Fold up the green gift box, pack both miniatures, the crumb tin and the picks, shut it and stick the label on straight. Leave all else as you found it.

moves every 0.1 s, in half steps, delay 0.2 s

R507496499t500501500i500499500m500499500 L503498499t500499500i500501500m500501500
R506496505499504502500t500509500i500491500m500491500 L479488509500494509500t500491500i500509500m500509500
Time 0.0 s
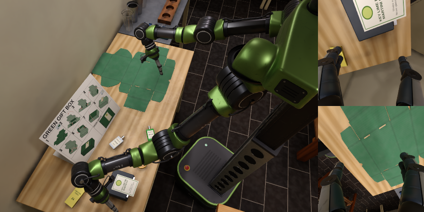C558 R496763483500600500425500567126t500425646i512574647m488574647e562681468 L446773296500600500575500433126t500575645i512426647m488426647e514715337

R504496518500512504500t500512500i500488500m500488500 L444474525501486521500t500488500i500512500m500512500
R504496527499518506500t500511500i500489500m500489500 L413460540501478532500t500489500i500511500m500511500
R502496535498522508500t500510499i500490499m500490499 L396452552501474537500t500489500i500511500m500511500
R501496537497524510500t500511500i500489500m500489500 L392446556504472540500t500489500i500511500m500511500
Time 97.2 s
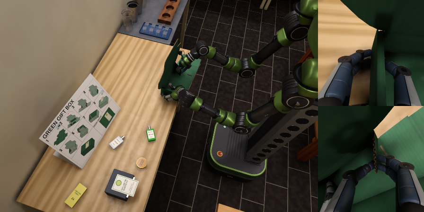C558 R541795501470595511579518559000t500506641i512521645m488521645e650780498 L517801457437571532542497591006t500518644i512495645m488495645e625783398

hold
hold
L504528502
L504530502
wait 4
L504528505
hold
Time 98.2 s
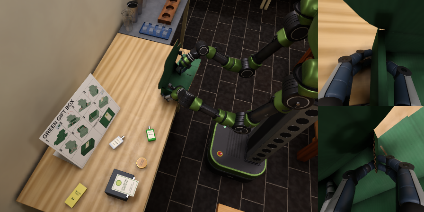C558 R541795501470595511579518559000t500506641i512521645m488521645e650780498 L517801457437571532542496591006t500519645i512495645m488495645e625783398

hold
L504530505
L504532505
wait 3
L504534505
L504536505
hold
hold
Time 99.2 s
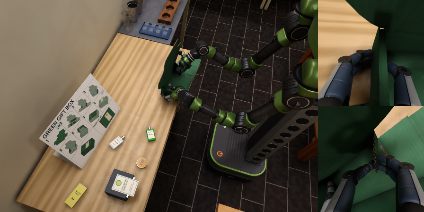C558 R541795501470595511579518559000t500506641i512521645m488521645e650780498 L518801457438571532543496590006t500519645i512495645m488495645e625783398

hold
L503532506
hold
hold
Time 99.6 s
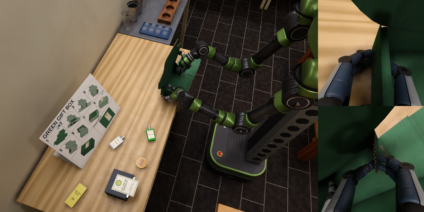C558 R540795501470595511579518559000t500506641i512521645m488521645e650780498 L517802456438571534543495590007t500520645i512496645m488496644e625783398

L503524506490488506500t500492498i500502499m500502500
L503518506485486503500t500486495i500507497m500507498
L503512508479484501500t500480491i500511494m500511495
L503504508477482497500
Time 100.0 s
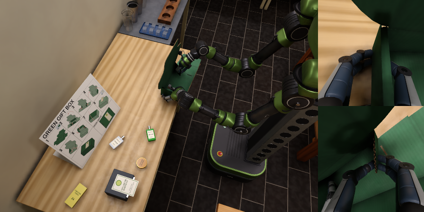C558 R541795501470595511579518559000t500506641i512521645m488521645e650780498 L517802456438571533543496590006t500520645i512496645m488497644e625783398

L499498506473480495500
L497492505471478491500
L495488504471478491500
L496486503472478492500
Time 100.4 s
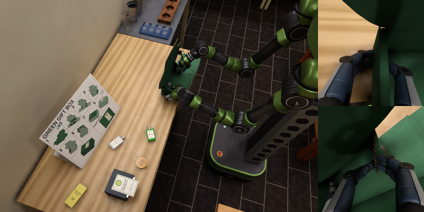C558 R540795502470595511579518559000t500506641i512522645m488521645e650780499 L518802457440576526541501591004t500520644i512499643m488499643e624782399

L498488499t500480492m500510495
Li500510495
hold
Lt500488496i500507497m500509495
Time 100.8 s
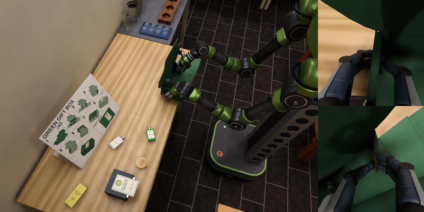C558 R540795502470595511579518559000t500506641i512521645m488521645e650780499 L518801457443581511533510594004t500518644i512497644m488497645e620780403

L500498500497498501500t500489496
hold
hold
L503502499502500505500t500491498i500505498m500507497
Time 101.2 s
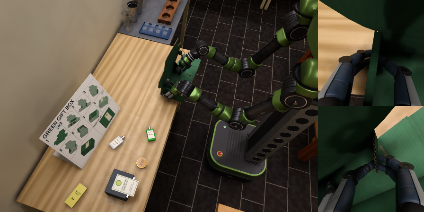C558 R540795501470595511579518559000t500506641i512521645m488521645e650780498 L517800457442581509532512594005t500518644i512497644m488497645e620780403

L503504499504500509500t500494499i500503499m500505497
L504508497505500512500t500495499i500502499
L504508497506500514500t500496499m500504497
L503510499506502514500t500497499i500502499m500504498
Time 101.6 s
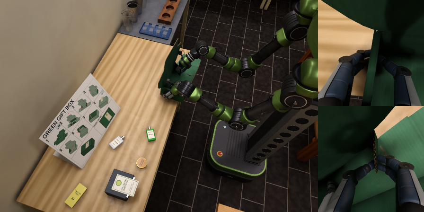C558 R540795501470595511579518559000t500506641i512521645m488521645e650780498 L517801457440579510531512594005t500519645i512496645m488496645e621781403

L503510499508502515500
L503514499508502515500t500496499i500503499
L502516496508502515500i500504498m500505497
L502516496506502514500i500505498m500506497
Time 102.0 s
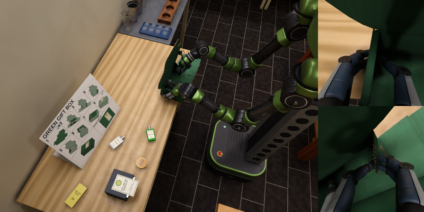C558 R541795501470595511579518559000t500506641i512521645m488521645e650780498 L518801457435575512530512595006t500519645i512495645m488495645e624782401

hold
hold
hold
hold
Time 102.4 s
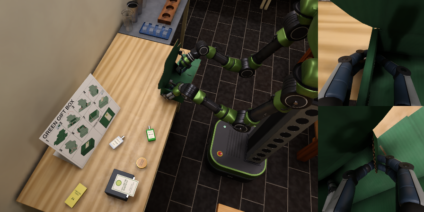C558 R541795501470595511579518559000t500506641i512521645m488521645e650780498 L518801457432572511529513595006t500518645i512494646m488495645e626783401

L500518496509508509500t500498500
L500520496512510511500
L500522496514512512500t500496499i500503499m500503500
L501526494516512513500m500503499
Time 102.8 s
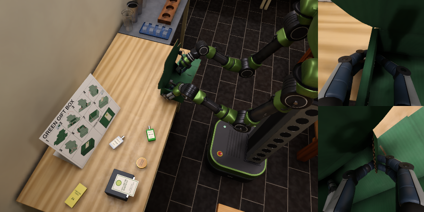C558 R541795501470595511579518559000t500506641i512521645m488521645e650780498 L518801457431571511529513595006t500518645i512494646m488494645e627783401

L501528494518514514500
L500528491518514514500
L500528491
hold
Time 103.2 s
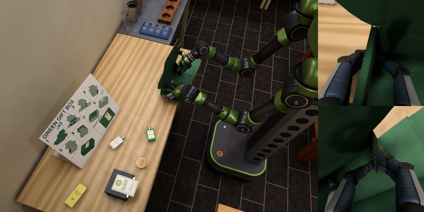C558 R541795501470595510579518559000t500506641i512521645m488521645e650780498 L518802458428568515529510595007t500516644i512492647m488492647e629783400

hold
hold
L500520491509514496500t500496498i500507497m500508497
L499514493506516488500t500490496i500512495m500513495
L498510495506518480500t500485492i500517492m500517492
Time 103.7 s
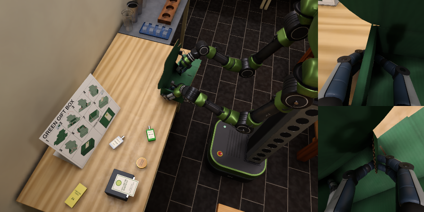C558 R541795501470595510579518559000t500506641i512521645m488521645e650780498 L518802458427566516529510595007t500515644i512492647m488491647e630784399

L500504496504518475500
L502500496504516471500t500488494m500518492
Rt500516490m500484495 L502496496502516467500t500489495i500518491m500519491
L504492497502518465500
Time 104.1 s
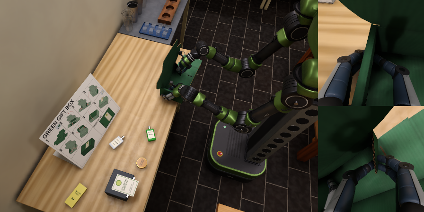C558 R541795500470595510579518559000t500506641i512521645m488521645e650780498 L517802458431570517532509594003t500512642i512491647m488491647e627783400

L504490497503518463500t500490496m500521490
L506492497505516469500t500491496i500520490
L507494495m500523489
Lt500492497
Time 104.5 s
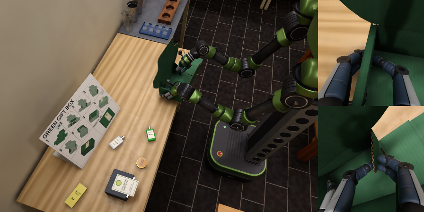C558 R541794500470595510579518559000t500505642i512520644m488520644e649780498 L516801458440579515535508593004t500510642i512490647m488489647e620781402

hold
hold
hold
L507500499513512493500
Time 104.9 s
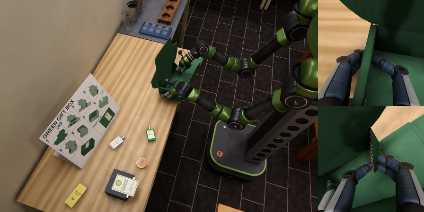C558 R541794500470595510579518559000t500505642i512519644m488520644e649780498 L516801458444581514535508593004t500510642i512490647m488489648e618780403

L507502499512510499500m500524488
L509504500512508506500
L508506502513506509500t500493496
L507506504512504511500i500521490
